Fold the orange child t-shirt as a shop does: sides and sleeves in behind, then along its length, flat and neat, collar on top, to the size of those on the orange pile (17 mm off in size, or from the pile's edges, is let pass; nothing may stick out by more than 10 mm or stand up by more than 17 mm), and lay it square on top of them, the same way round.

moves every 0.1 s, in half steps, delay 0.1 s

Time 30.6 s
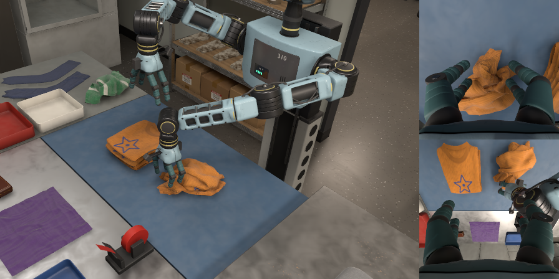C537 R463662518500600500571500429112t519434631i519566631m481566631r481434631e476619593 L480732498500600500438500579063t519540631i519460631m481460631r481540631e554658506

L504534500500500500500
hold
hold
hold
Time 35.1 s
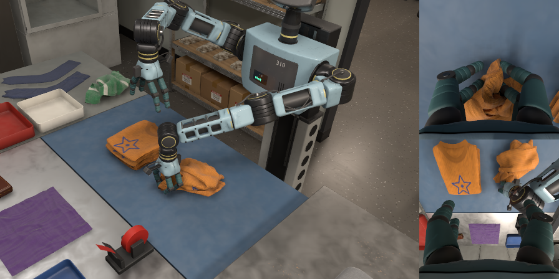C537 R463668518500600500571500429112t519434631i519566631m481566631r481434631e476626593 L479745498500600500438500579027t519525630i519482629m481481629r481519629e552671515

Lm500489502
Li500494501
hold
Lt500498500i500501500m500502500r500499500
Lt500494499i500509499m500509499r500491499
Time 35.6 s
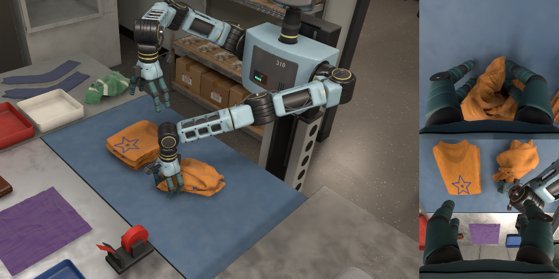C537 R463668518500600500571500429112t519434631i519566631m481566631r481434631e476626593 L479745498500600500438500579048t519533631i519468631m481468631r481532631e552671515

Lt500487497i500520495m500520495r500480495
Lt500483495i500526492m500526492r500474492
Lt500488497i500517495m500517495r500483495
Lt500495500i500506499m500506499r500494499
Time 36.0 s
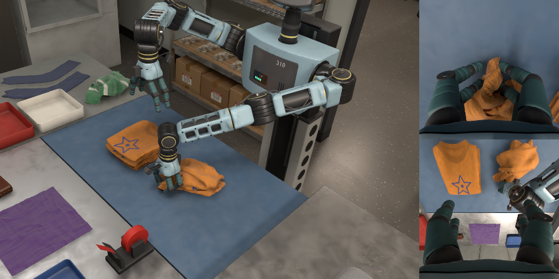C537 R463668518500600500571500429112t519434631i519566631m481566631r481434631e476626593 L479745498500600500438500579014t519518628i519488626m481487627r481513626e552671515

Lt500499502i500499503m500500502r500500502
Lt500502502i500495503m500498502r500503502
Lt500505502i500490504m500493503r500508503
Lt500508502i500487503m500488503r500512503
Lt500508502i500488503m500488503r500512503
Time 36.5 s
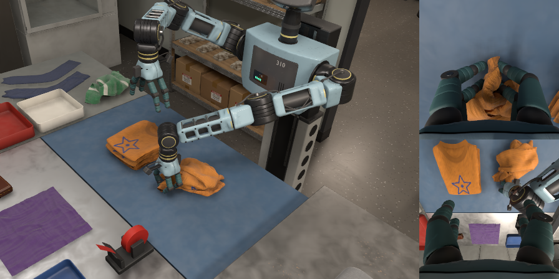C537 R463668518500600500571500429112t519434631i519566631m481566631r481434631e476626593 L479745498500600500438500579014t519517629i519487628m481486629r481514628e552671515

Lr500508502
hold
hold
Lt500498500i500501500m500502500r500498500
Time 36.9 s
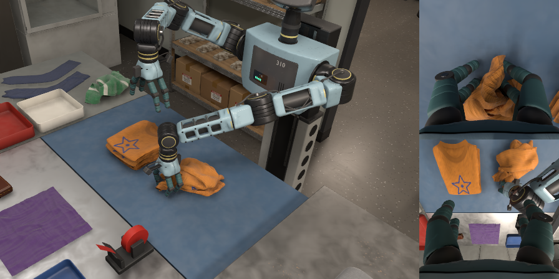C537 R463668518500600500571500429112t519434631i519566631m481566631r481434631e476626593 L479745498500600500438500579033t519525631i519475631m481475631r481525631e552671515

Lt500496499i500506499m500507499r500494499
Lt500497500i500503500m500503500r500498500
Lt500493498i500510497m500511497r500490497
Lt500484495i500523491m500523491r500477491
Lt500479492i500530486m500530486r500470486
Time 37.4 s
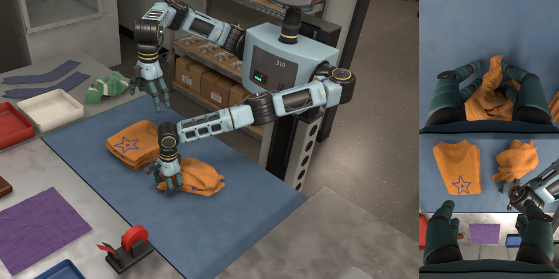C537 R463668518500600500571500429112t519434631i519566631m481566631r481434631e476626593 L479745498500600500438500579021t519519630i519482630m481482630r481518630e552671515

Lt500485494i500522490m500522489r500478490
Lt500492498i500511496m500515494r500485494
Lt500494499i500508498m500512496r500488496
Lt500490496i500513494m500517492r500483492
Lt500488495i500516492m500520490r500480491
Lt500484492i500522487m500526485r500474485
Lt500482491i500524485m500528483r500472483
Lt500478487i500530479m500534476r500466476
Lt500477487i500531478m500535475
Lm500535474r500466475
Lt500477486i500531477
hold
hold
hold
Lr500465475
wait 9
R503498508 L509492499e504484473
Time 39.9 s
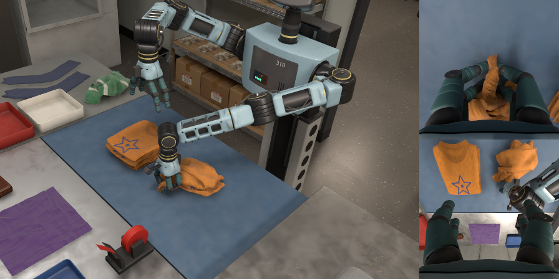C537 R463668518500600500571500429112t519434631i519566631m481566631r481434631e476626593 L479745498500600500438500579000t519510628i519494627m481491629r481509629e552671515

R500498514 L512482500e509470451
R498498527 L516468499e516454435
R496500535 L519454500e519450436
R496500545 L522444498
